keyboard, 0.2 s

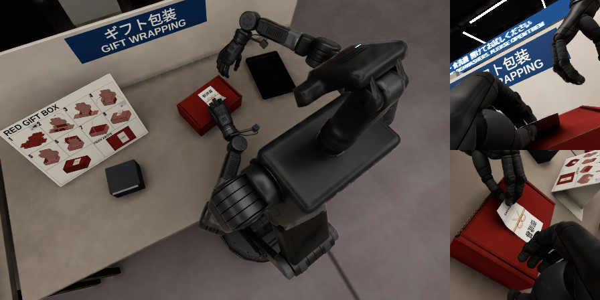R 35 900 757, 0 100 1, -75 1 -66, 36, tips 15 21 124, 22 73 125, 4 73 125, -12 73 122, -27 76 109. L -21 935 618, -27 48 83, 36 85 -38, 0, tips 15 -40 123, 21 -51 125, 4 -52 125, -12 -47 122, -27 -49 110. Base. Camera 1818, 1 92 39, 100 -1 0

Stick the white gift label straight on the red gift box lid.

R> a11 f1 s6
